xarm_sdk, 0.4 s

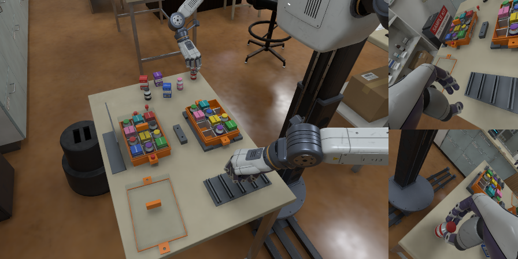R 306 -385 57, 0 2 -100, -21 98 2, 18, tips 15 27 125, 24 59 126, 7 61 125, -10 40 66, -21 39 59. L 471 276 153, 0 0 -100, -68 74 0, 23, tips 15 -28 124, 24 -66 126, 6 -66 125, -10 -41 66, -21 -39 59. Base. Camera 769 579 761, -30 -62 -72, -90 43 0
right.set_servo_cartesian([305.9, -385.5, 57.0, 178.9, 0.0, -167.6])
right.set_gripper_position(159)
right.move_thumb(15.0, 27.0, 125.0)
right.move_index(24.4, 59.2, 125.9)
right.move_middle(6.6, 60.7, 125.5)
right.move_ring(-9.9, 40.5, 65.7)
right.move_little(-21.1, 39.3, 59.3)
left.set_servo_cartesian([471.5, 275.6, 153.3, 180.0, -0.1, -137.3])
left.set_gripper_position(205)
left.move_thumb(15.2, -27.7, 124.4)
left.move_index(23.6, -66.1, 125.6)
left.move_middle(5.8, -65.5, 125.2)
left.move_ring(-9.8, -40.5, 65.6)
left.move_little(-21.0, -39.0, 59.5)
base.move(0.0, 0.0, 0.0)

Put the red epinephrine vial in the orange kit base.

right.set_servo_cartesian([307.9, -378.9, 76.2, 178.9, 0.0, -167.6])
right.set_gripper_position(1)
right.move_thumb(16.0, 42.1, 120.8)
right.move_index(22.9, 55.5, 124.3)
right.move_middle(5.6, 53.7, 123.5)
right.move_ring(-9.9, 40.5, 62.7)
right.move_little(-20.2, 39.3, 55.9)
left.set_servo_cartesian([471.7, 275.4, 153.3, 180.0, -0.1, -137.3])
left.set_gripper_position(204)
left.move_thumb(15.4, -27.6, 124.4)
left.move_ring(-9.9, -40.5, 65.4)
left.move_little(-21.1, -38.9, 58.9)
base.move(0.0, -0.2, 0.0)
